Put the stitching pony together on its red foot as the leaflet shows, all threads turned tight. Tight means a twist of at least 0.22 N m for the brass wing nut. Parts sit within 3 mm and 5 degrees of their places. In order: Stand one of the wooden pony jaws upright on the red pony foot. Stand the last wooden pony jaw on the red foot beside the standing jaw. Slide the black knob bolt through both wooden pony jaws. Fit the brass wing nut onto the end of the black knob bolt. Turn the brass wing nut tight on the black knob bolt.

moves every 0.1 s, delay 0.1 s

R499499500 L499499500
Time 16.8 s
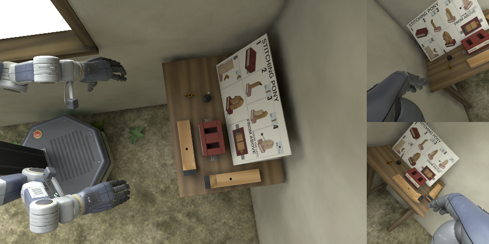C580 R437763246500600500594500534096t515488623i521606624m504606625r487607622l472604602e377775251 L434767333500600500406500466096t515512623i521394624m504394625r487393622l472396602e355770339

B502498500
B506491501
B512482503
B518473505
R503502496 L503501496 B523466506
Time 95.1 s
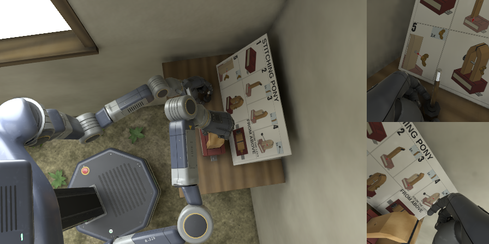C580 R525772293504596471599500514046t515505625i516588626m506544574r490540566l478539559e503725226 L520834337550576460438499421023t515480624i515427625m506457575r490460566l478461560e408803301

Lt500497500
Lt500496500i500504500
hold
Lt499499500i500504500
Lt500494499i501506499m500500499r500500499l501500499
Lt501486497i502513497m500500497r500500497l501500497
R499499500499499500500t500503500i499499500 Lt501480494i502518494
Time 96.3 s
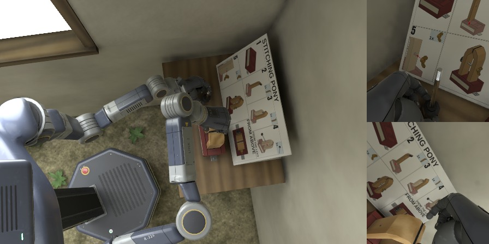C580 R523771298509595470597499525030t515517625i515578626m506544574r490540566l478539559e502725228 L518830336549578461437500422016t515475624i516432625m506456569r490460561l479460555e407803300

R489510520498482498500t500508500i500492499 L466486484507506505500t501488497i501512497m500500497l500500498
R489517519498481497500t501503499i501492498 L459489480508507507500t501486497i502514496m500500497r500499497l500500498
R490522517499482498500t501511497i502484496m500500497r500500498l501500498 L454491478509508508500t501484496i502516495m500500497l500499498
R491524516499482498500t500502500i500497500m499500500r500499500l501500500e500509502 L452492477510508508500t502482496i503517495
R491524516499482498500t500508498i500494499m500500498r500500499l501500499 L453495478510508508500t502480495i503519495m500499498r500499499
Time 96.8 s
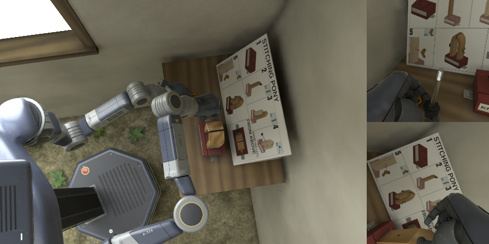C580 R519779309522593471585497553013t516526624i516565624m506544574r490540566l478539559e501729231 L499825328537587467429503429016t515475624i515432625m506456565r490459558l479460552e394806294

R491524516499482497500t500496501i499508502m500500502r500500501l500500501 L456502480510509508500l500499499
R491525516499482497500t499496501 L460511484510509509500i502519494m500499499r500499499
R491524516499482498500 L465523489509509509500r499499499
R492524516499482498500 L469534494509508508500
R492524516498482498500t500499500e497509504 L471541496510508508500
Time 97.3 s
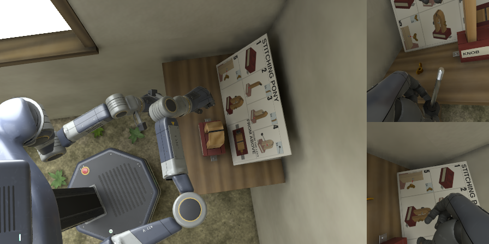C580 R514794320536591479558496581015t515526624i515568625m506544574r490540566l479539559e500735233 L473831320517597482418504443016t516475624i515432625m506455563r490458556l478458551e375803284

R491524516498482498500e497507503 L473543497510508508500
R491523515499482498500 L475540498509507508500t501487497i502513497r500499500
R491524515499481498500 L478536499508506507500t500492498i501508498
R492524515499482498500 L484527499506505504500
R492524516499482498500 L490516498504503503500
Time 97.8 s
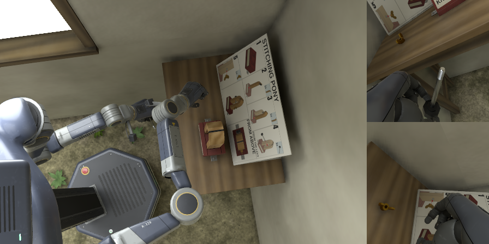C580 R510806329544589489529497596016t515525624i515568625m506544574r490540566l479539559e498741235 L460852320502600497411501455017t516475624i515432625m506455563r490457556l478458551e364799279

R492524516499482497500 L495507499
R492524514499483498500e493509506 L498502499
R493522512499485498500e492508508
R495520509500488498500e493509506
R497516505500493499500
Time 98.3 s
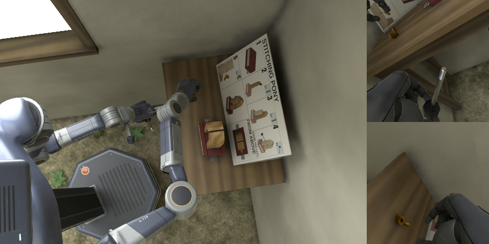C580 R507820338550587502497500600016t515525624i515568625m506544574r490540566l479539559e494747239 L457857320500600501410500457017t515476624i515432625m506455563r490457556l478458551e362798278

R498511502500497500500
hold
hold
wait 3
R499500499 L500499499
hold
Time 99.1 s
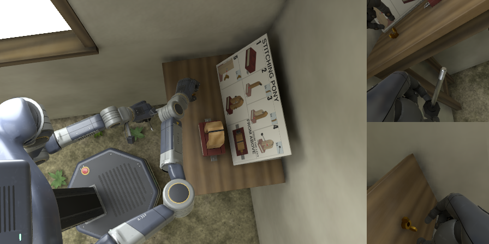C580 R506825340550586505490500600016t515525624i515568625m506544574r490540566l479539559e492750240 L457857320500600500410500457017t515476624i515432625m506455563r490457556l478458551e362799278

L500499499
hold
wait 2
Re499510496
Re498520492
Re496524491
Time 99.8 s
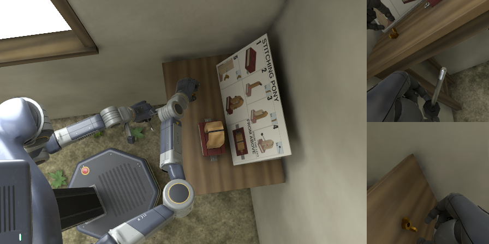C580 R506825340550586505490500600016t515525624i515568625m506544574r490540566l479539559e492752239 L457856320500600500410500457017t515476624i515432625m506455563r490457556l478458551e362799279

Re494524492
Re492523493
Re490523495
R499499499e489522496
Re488521497
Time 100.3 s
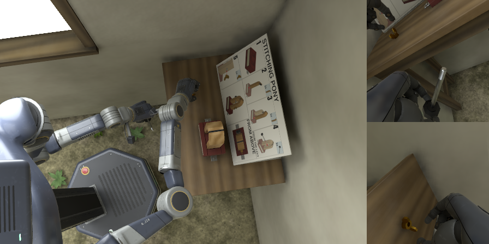C580 R506825340550586505490500600016t515525624i515568625m506544574r490540566l479539559e488765235 L457856320500600500410500457017t515476624i515432625m506455563r490457556l478458551e362799279

Re486520498
Re485518499
Re484517500
Re483516501
Re483514502
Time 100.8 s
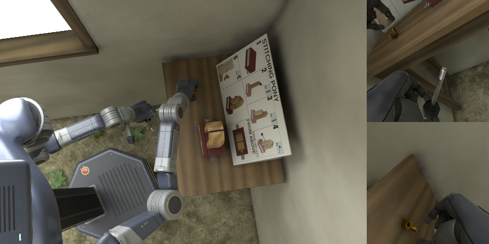C580 R506825340550586505490500600016t515525624i515568625m506544574r490540566l479539559e481775234 L457856320500600500410500457017t515476624i515432625m506455563r490457556l478458551e362799279

Re483513502
Re482512503
Re481510504
Re481509505
Re482508505
